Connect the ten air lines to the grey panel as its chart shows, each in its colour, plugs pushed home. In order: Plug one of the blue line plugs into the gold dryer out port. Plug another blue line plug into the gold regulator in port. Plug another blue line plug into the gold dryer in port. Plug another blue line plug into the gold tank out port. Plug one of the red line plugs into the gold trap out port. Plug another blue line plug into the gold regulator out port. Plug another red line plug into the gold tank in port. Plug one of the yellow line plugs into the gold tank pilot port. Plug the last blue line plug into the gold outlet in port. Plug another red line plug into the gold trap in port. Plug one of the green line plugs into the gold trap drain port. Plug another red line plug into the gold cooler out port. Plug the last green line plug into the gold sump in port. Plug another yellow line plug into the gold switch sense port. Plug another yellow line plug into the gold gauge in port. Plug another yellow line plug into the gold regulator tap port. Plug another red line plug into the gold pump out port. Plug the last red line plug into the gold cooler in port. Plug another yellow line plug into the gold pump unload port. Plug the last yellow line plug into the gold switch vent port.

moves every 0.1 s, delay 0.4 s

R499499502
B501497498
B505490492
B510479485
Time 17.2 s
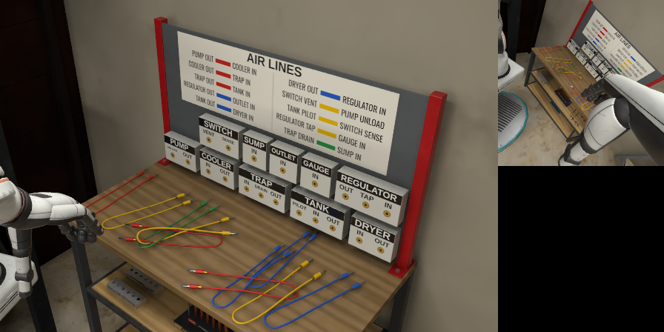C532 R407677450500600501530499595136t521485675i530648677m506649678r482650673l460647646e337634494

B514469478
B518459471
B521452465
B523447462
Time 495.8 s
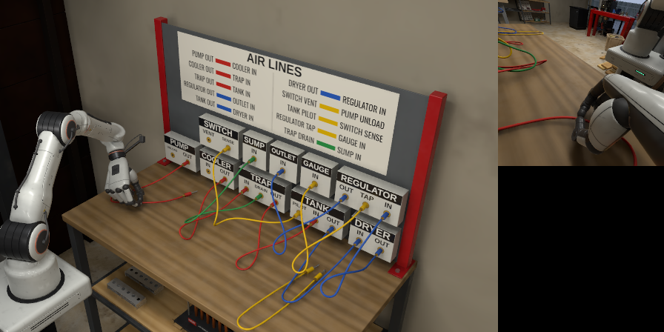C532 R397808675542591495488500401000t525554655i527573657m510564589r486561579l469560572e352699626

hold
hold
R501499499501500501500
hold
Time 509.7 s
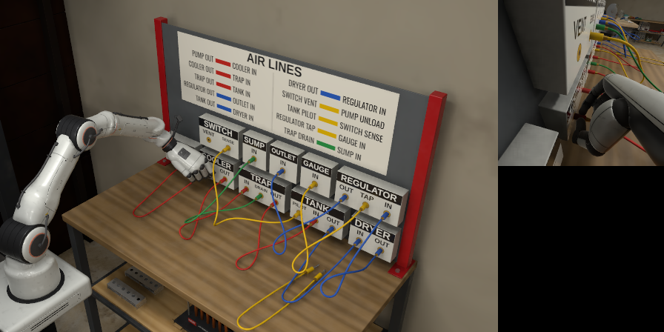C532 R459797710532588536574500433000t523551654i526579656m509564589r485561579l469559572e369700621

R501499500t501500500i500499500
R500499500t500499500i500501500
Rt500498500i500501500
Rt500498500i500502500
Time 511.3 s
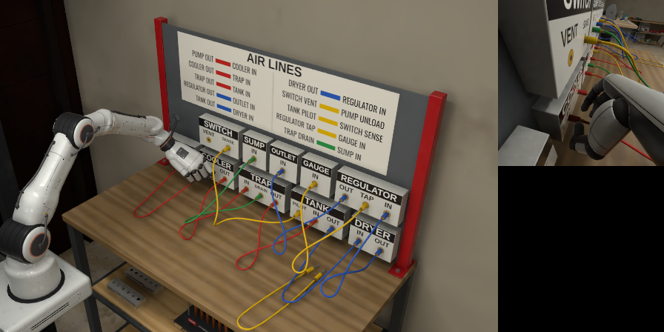C532 R457793705531588535575500433016t524540654i524594656m509561604r486558591l469556582e367697618

R495486447495499503500
R497488446495500503500
R498489445495500503500
R500490446496500503500l501500500
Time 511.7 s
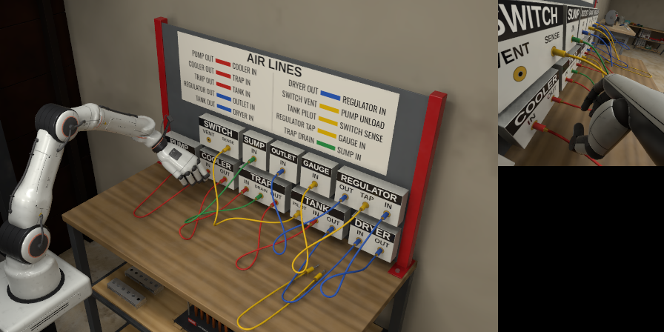C532 R452786687528591531577498437018t524539655i524594656m509562605r486557593l470556584e362682603

R501491445496501503500
R502493445496502502500
R504494446496502502500
R506495445496503502500
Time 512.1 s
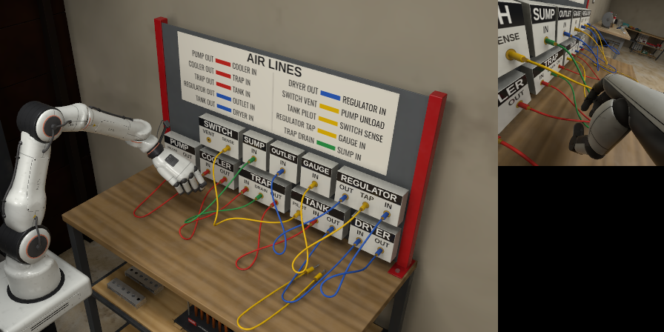C532 R450780660523594526579498438018t524539655i524594656m509562606r486557594l469555585e356673587

R507496445497504502500
R509497446497504501500i500499500
R510498446497504501500
R512499447496505502500
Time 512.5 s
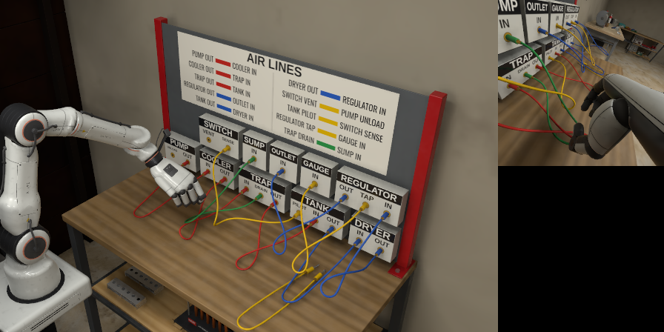C532 R452778637520596521578497437018t524539655i524594656m509562606r486557594l470555585e350668574

R514501446496506502500
R516502447496506502500
R517503448496506502500
R519505449496505502500
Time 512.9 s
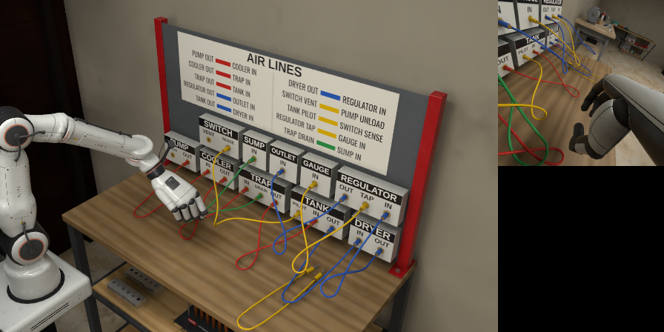C532 R456777613519597517574498433018t524539655i524594656m509562606r486557594l470555585e345667565

R521507450496505502500
R523508451497505502500
R525510452497504502500
R528512454496503503500
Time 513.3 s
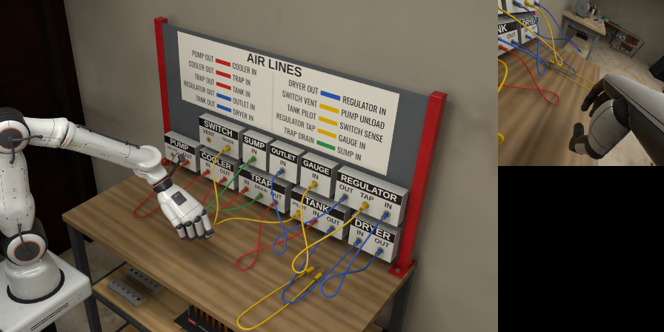C532 R462778590516598512569498428017t524539655i524594656m509562606r486557594l470555585e344666562

R530515456496503503500
R532517459496501503500
R534520461496499503500
R537524466496497503500
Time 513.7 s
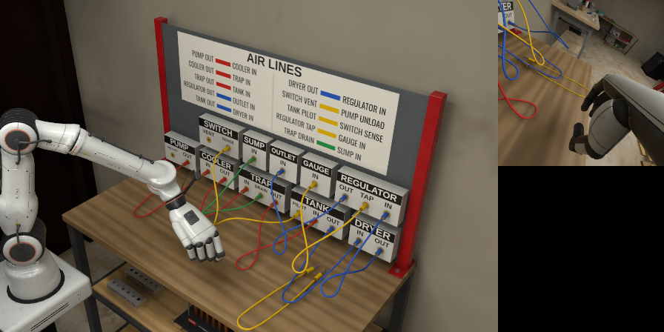C532 R472783568511599508565499424017t524539655i524594657m509562606r486557594l470555585e352667562

R537528473497496503500
R530528482497495502500
R520524490497496501500
R510514496498498500500
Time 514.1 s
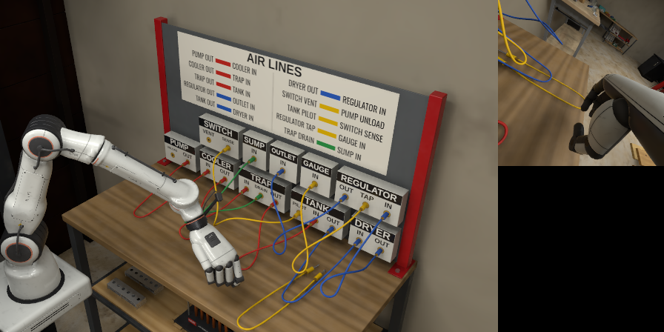C532 R486791551504600504566500425017t524539655i524594657m509562606r486557594l470555585e368671562

hold
R500500501
hold
hold
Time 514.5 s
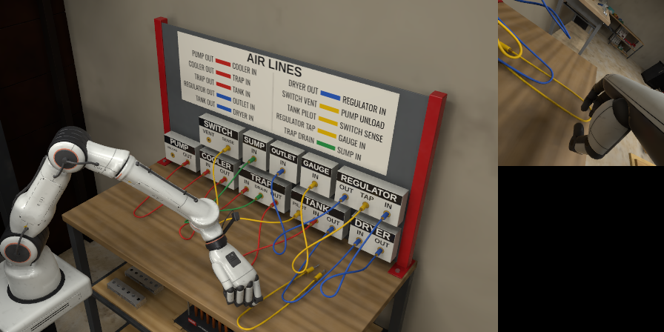C532 R497801544499600501570502429017t524539655i524594657m509562606r486557594l470555585e384679560

hold
hold
R499499501
hold
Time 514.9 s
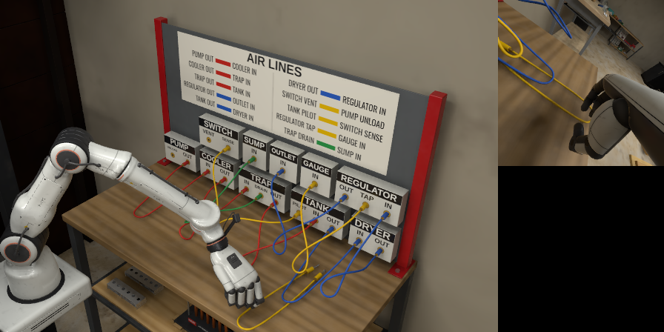C532 R498803544499600501571501429017t524539655i524594657m509562606r486557594l470555585e385680560

hold
R506505497t500501500i500498500
R512511494t501505500i501495500
R511515495
R507515497t500504500
R503514499t500498500
R500511500t500502498i500495498m500500498r500501498l500500498
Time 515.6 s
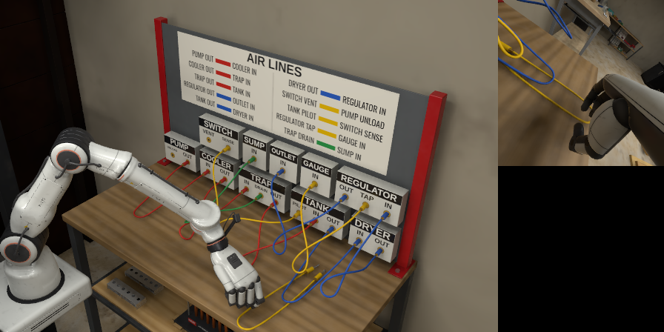C532 R499804544500600501571501429017t524539655i524593657m509562606r486557594l470555585e386681560

R499506500t500499500i500499500m499500500r500501500l500500499
Rt500503499i500497499m499500500
Rt500501501i500502501r500500501l500500501
Ri499503502m500500501
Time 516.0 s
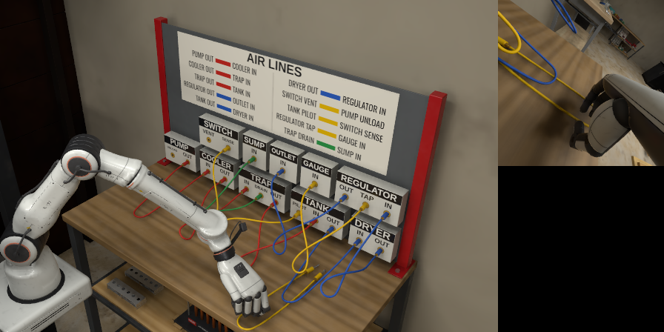C532 R503811542499600501571501429011t524544655i525589657m509562606r486557594l470555585e392685559

Rt500502501i500499502
Rt500505500i500496501
hold
Rt500504500i501495500
Rt500503500i501495500
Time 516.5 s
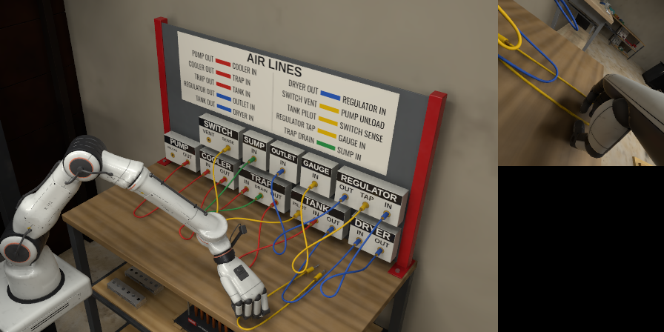C532 R503813542500600501571501429008t525545654i525587656m509562605r486557594l469555584e393686559

Ri500495500
Rt500503500i500495500
Rt500504500i500496501
Rt500504500i500496501
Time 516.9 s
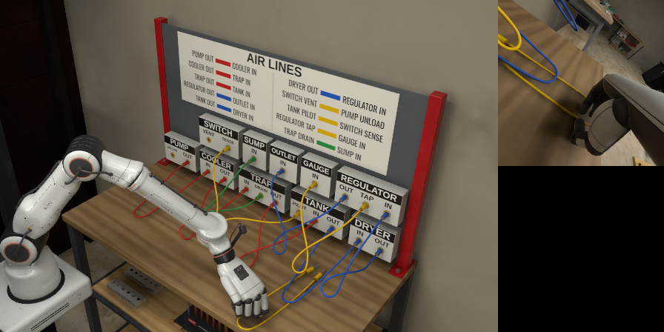C532 R503812542500600501571501429002t525549654i526584656m509562605r486557594l469555585e393685559

Rt500504500i501496500
Rt500504500i501495500
Rt500505500
Rt500501499i500499499
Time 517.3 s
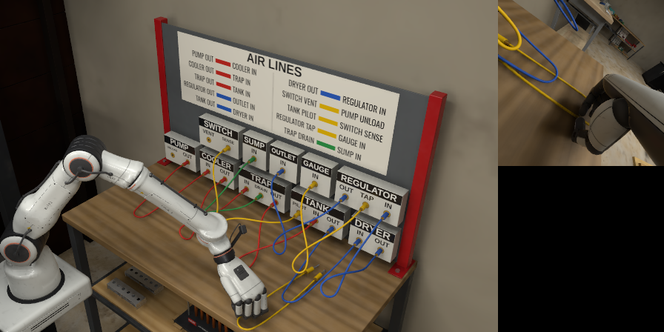C532 R503812542500600501571501429000t525553655i526577656m509562605r486557594l469555585e393685559

Rt500505497i500495497m500500498r500500499l501500499
Rt501508495i501492495m500499495r500500496l501501496
R498500501t501511495i502489495
R494498500m500500495r500500496l501501496
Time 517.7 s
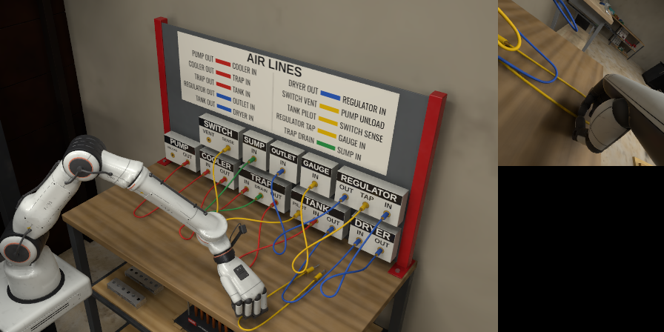C532 R503812542500600501571501429000t525556656i527575658m509562606r486557594l469555585e393685559

R490494500m500500495r500500496l501501496
R485489499i501490494r500500496
R481486500m500500496r500501496l500501497
R478486501m500500496r500501496l500501497
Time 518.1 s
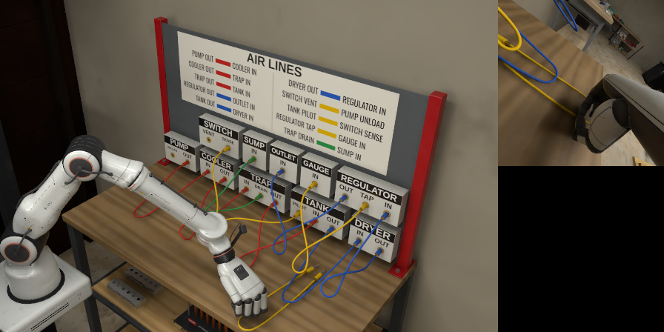C532 R503812542500600501571501429000t525556655i527575657m509561601r486557590l470556581e393685559

R476488504500502501500m500500496r500501496l500501497
R475492508500504501500m500500496r500501496l500501497
R474495511500507501500m500501497
R473498513500510501500r499502498l500501498
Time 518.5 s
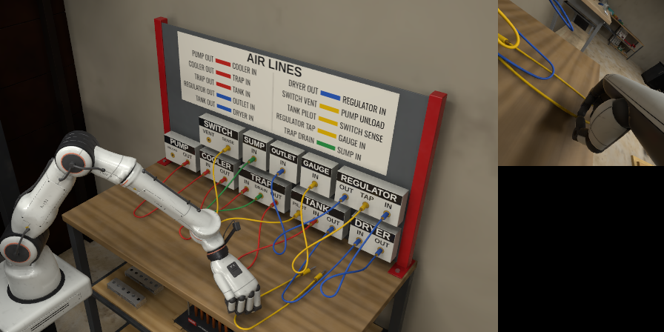C532 R497809542500600501571500429000t524556656i526575658m509561596r486558586l470557577e387681559

R473500516500512501500m500502498
R472501519500515501500r499502499
R472502522500519501500
R473502524500522501500r500501499
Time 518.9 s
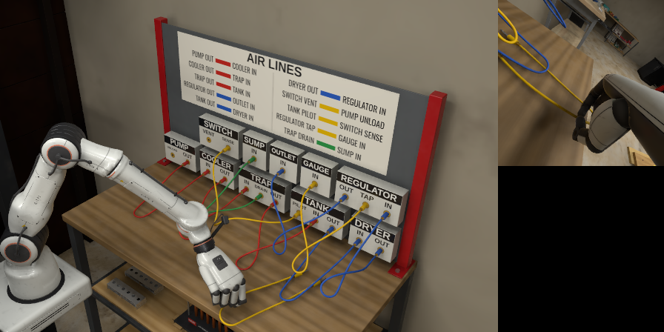C532 R488805544500600501567500426000t524556656i526575658m509562591r486559581l469559574e379676561

R473502526500524502500
R475501528500525502500
R476501529501526501500
R478501529501526502500
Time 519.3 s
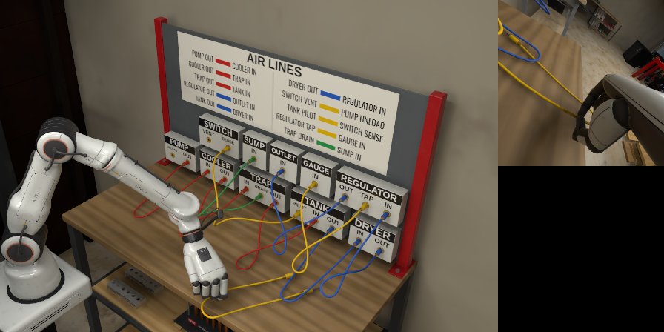C532 R476805551501600500551500414000t524556656i526575658m509564589r485561580l469559572e375675565

R478500530501527502500
R478500532501527502500
R478500533501526501500
R477500536501525501500
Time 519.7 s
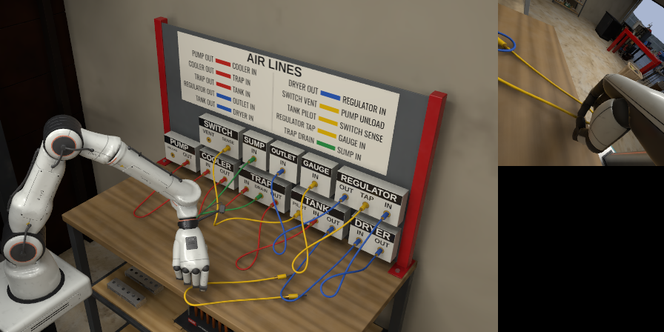C532 R463806564501600500512499401000t524556656i526575658m509564589r486561579l469559572e377676571

R476500538501524502500
R474499539501521502500
R472499539502517501500
R470499539502510501500
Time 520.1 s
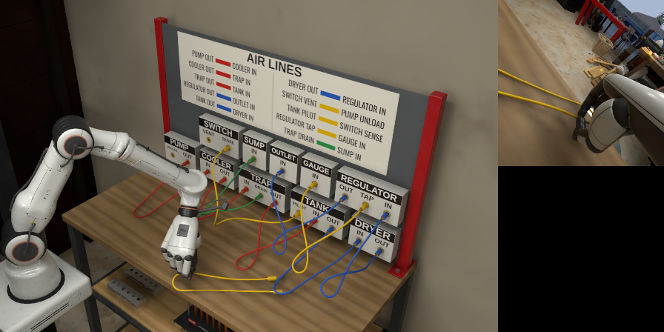C532 R455805576501600499476499403000t524556656i526575658m509564589r486561579l469559572e381680578

R469499539502505501500
R468499538
R467499538
R467499536501500501500
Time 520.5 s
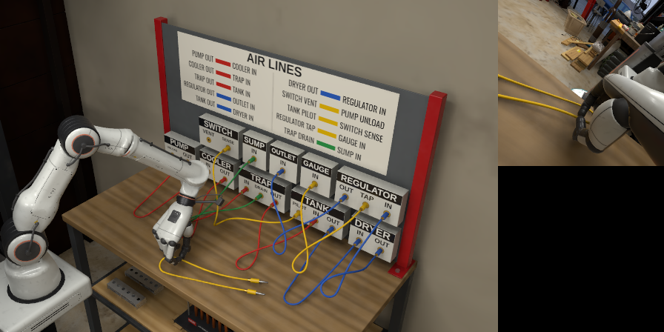C532 R443805594501600499444499417000t524556656i526575658m509564589r486561579l469559572e382682583

R467499535
R466500534
R466501533
R466501532
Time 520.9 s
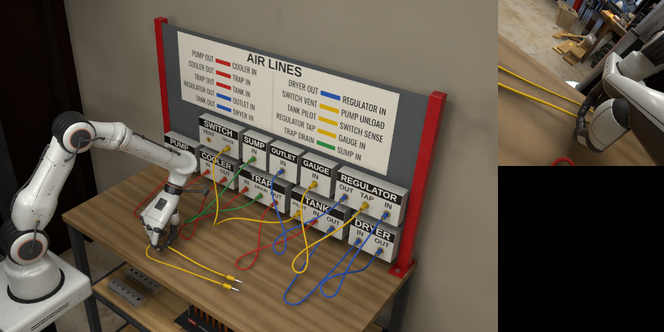C532 R429805611500600499440500420000t524556656i526575658m509564589r486561579l469559572e377682589

R467501531
R468502530
R468502529
R470503528
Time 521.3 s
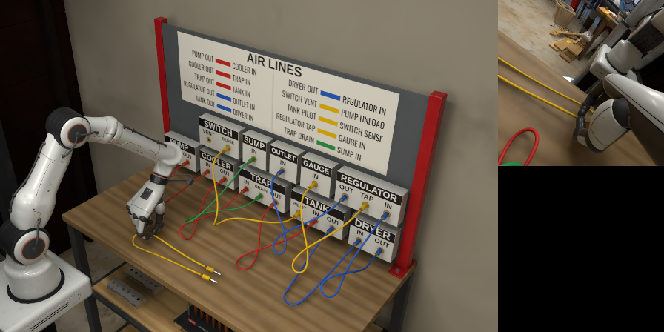C532 R415805625501600499440499420000t524556656i526575658m509564589r486561579l469559572e372681595

R471503526
R472504524
R473504523
R475504521
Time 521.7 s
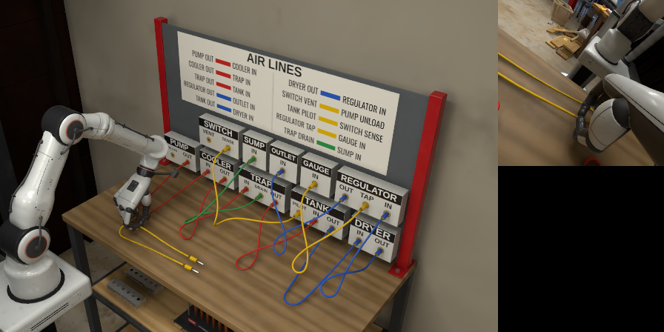C532 R400806638500600498440499420000t524556656i526575658m509564589r486561579l469559572e367682600

R476504520
R478504518
R478504517
R479504516
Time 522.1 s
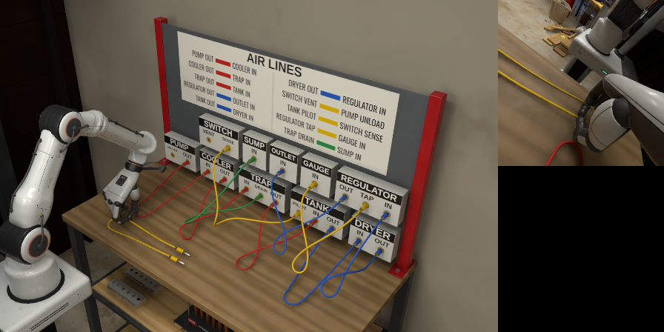C532 R390808648500600498440499420000t524556656i526575658m509564589r486561579l469559572e363684606

R481504515
R486503511
R490502507
R495500503
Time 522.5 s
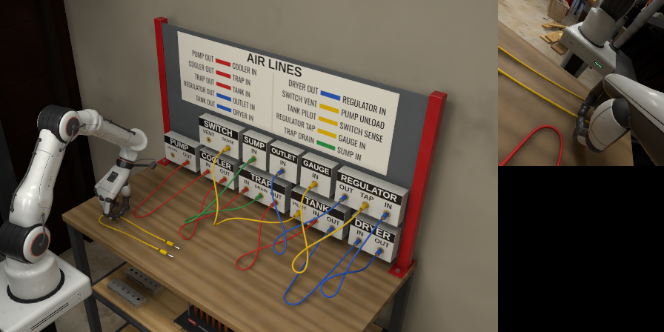C532 R378810658500600499440499420000t524556656i526575658m509564589r486561579l469559572e360687610

hold
hold
hold
R500499500t501508495i501493495m500500501r500500501l500500501
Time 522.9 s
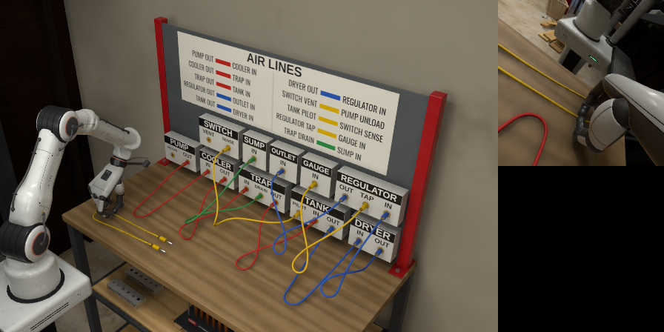C532 R372812663500600499440499420000t524556656i526575658m509564589r486561579l469559572e358688614

Rt500496499i499505498m500500503r500497504l500500504
Rt500483500i498517499m500498509r500499507l501497509
R500498499t499479501i497523500m500498514r500498508l501496510
R500494499
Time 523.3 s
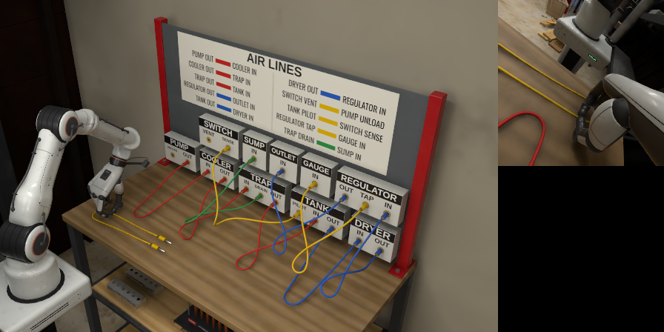C532 R371812663500600499440499420000t524556656i526575658m509564589r486561579l469559572e358688614

R500489499t500492500m500500507l501499504
R500482499t500498499r500500503l501500502
R500475499t500499499
R500470498r500500503
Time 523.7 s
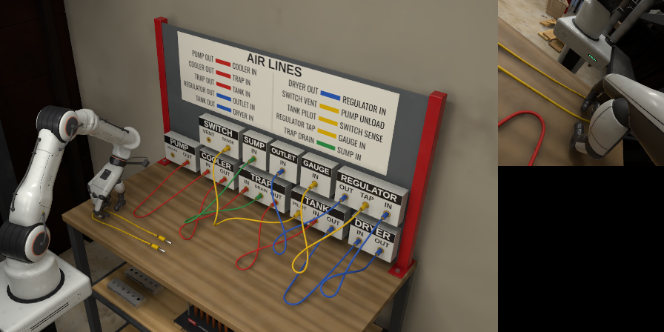C532 R371811664500600499440499420018t524539656i524594657m509561601r486558588l469556582e358689614

R500471498
R500482499r500499502
hold
hold
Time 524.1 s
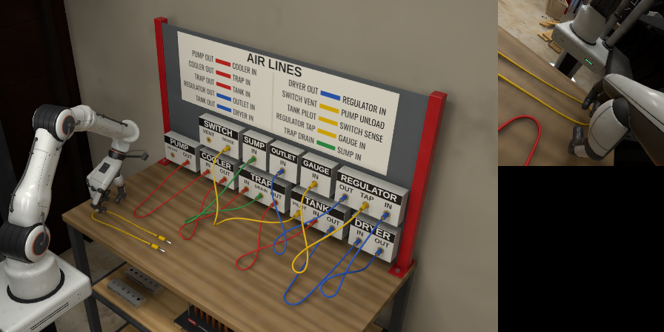C532 R371803664500600500440500420025t523534655i523599657m509562605r486558591l470555584e357686611

hold
hold
hold
R500499498
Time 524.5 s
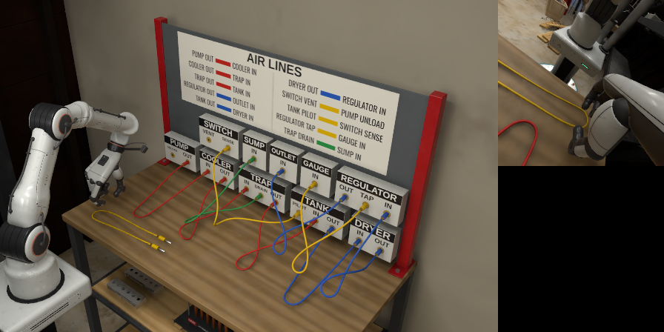C532 R371796664500600500440500420025t523534655i523599657m509562605r486557593l470555584e356683608

R500499497
hold
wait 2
R507494494500500498500t500502500i500498500
R515489489500500496500
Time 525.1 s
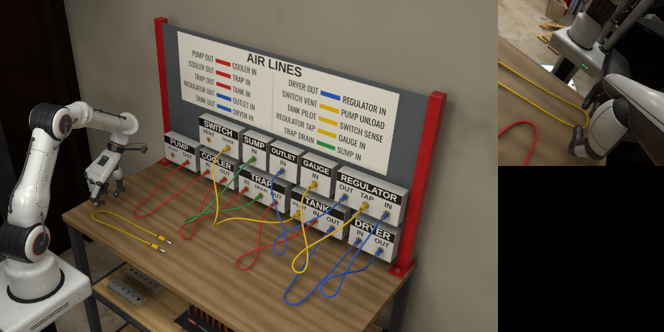C532 R371797663500600499440499420025t523534655i523599657m509562605r486557593l470555584e356683608

R526489481499501494500
R536493475497502492500
R541497473496502492500
R541499473496502493500
R541501473495503493500
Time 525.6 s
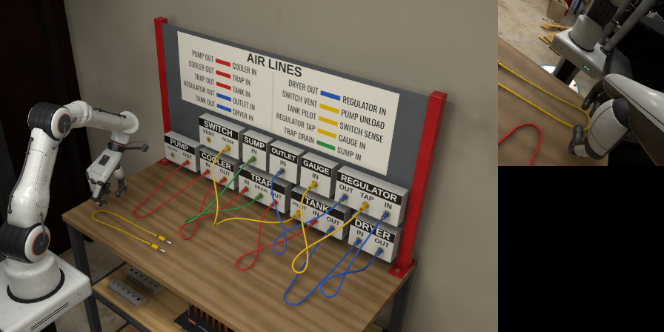C532 R373795662502600500440501420024t523535655i524598657m509562605r486557593l470555584e356682606

R542502473494504492500
R542504472494503492500
R542505473494502493500
R540508474493502493500
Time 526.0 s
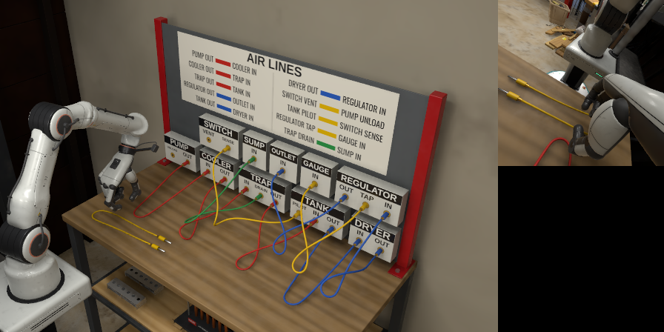C532 R392793650513599495438504422022t523536655i524597657m509562605r486557593l470555584e359680601

R537513476491501493500
R527518483492499495500
R515518490494499498500
R506511496496499499500
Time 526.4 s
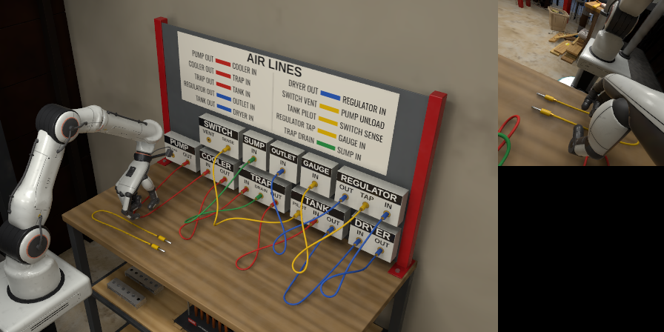C532 R411794638522597487435505424022t523536655i524597657m509562605r486557593l470555584e365681600

hold
hold
hold
R501505492500498500500t500502500i500497500
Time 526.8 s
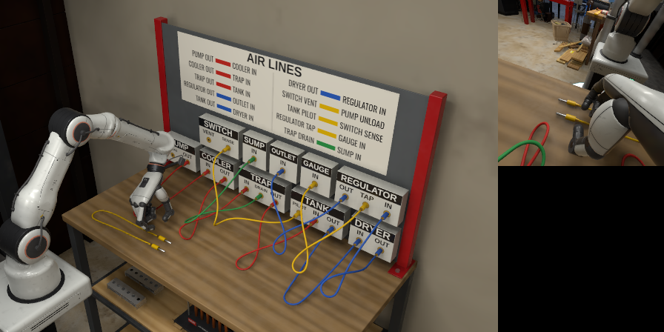C532 R422800631527594478435501424022t523536655i524597657m509562605r486557593l470555584e371687604

R502511485500496500500t501504500i501495500
R502514486500496499500t501504500i501495500
R501514492500497499500t501504500i501496500
R501514497500498500500
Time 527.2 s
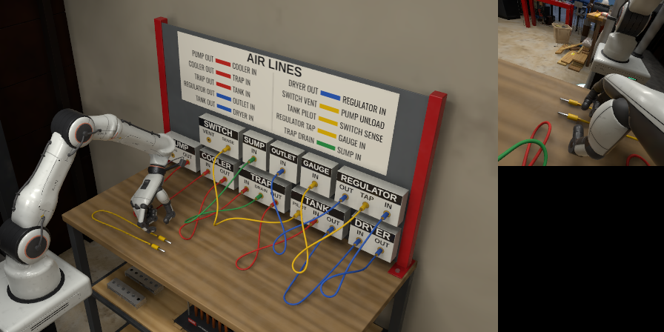C532 R423802630528593475436499424022t523536655i524597657m509562605r486557593l470555584e372687605

R502511501t500502500
R503508504t500498500i500498499
R504507505t500501499i500496498m500500498r500500498l500500498
R503505503t500505498i500494498m500499495r500500496l501500496
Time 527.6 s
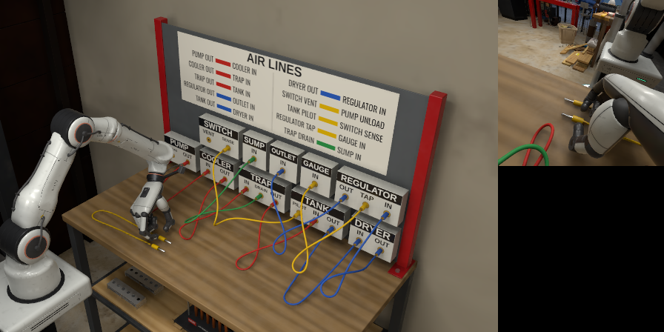C532 R424808626530592477440500420015t524540655i525592657m509562605r486557593l470555584e372687604

Rt500502500i499502501m500500501r500500501l500500501
hold
Rt499499502l500500502
hold
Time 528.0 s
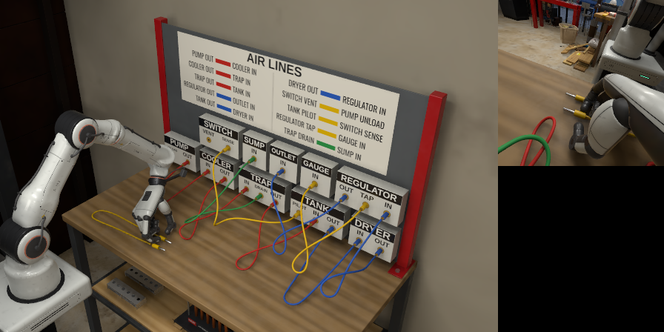C532 R426812627530593477440499420013t524541654i525588656m509562605r486557593l470555584e374690607

Rt500501501i500499501
R499501497t500505501i501496501
R498501496
Ri500495500
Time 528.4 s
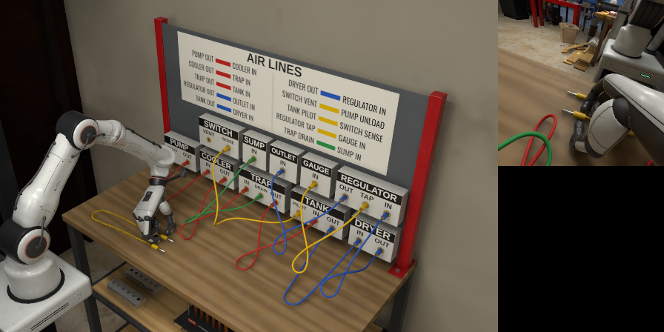C532 R426812628530593477440500420010t525544654i525589656m509561605r486557594l470555585e374690607

Rt499502500i500495500
Rt499502500i500495500
Rt499502500i500495500
Rt499501499i500498499
